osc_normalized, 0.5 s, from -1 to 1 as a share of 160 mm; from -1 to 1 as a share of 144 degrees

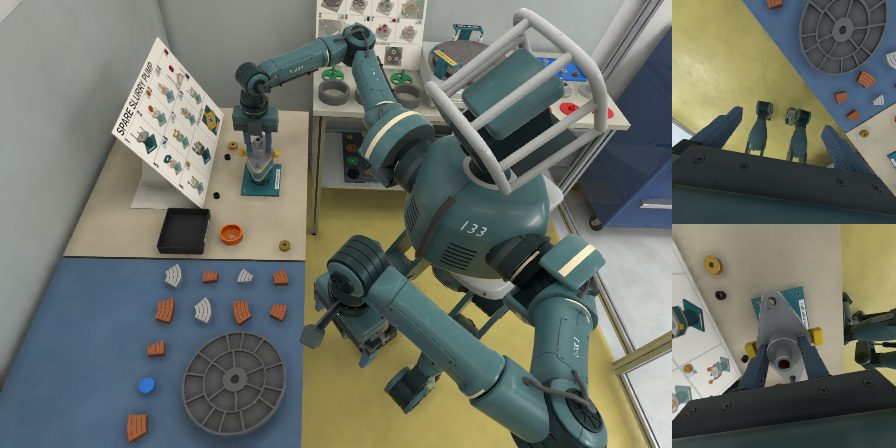R 236 -527 130, -1 0 -100, -81 59 0, 42. L 413 56 247, 0 0 -100, 0 -100 0, 110. Base. Camera 627 235 889, -42 -45 -79, -79 61 8

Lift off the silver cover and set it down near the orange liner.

[0.047, 0.096, 0.342, 0.000, -0.001, -0.007, 0.43, 0.000, 0.000, 0.000, 0.000, 0.000, 0.000, -1.00, 0.000, 0.000, 0.000]
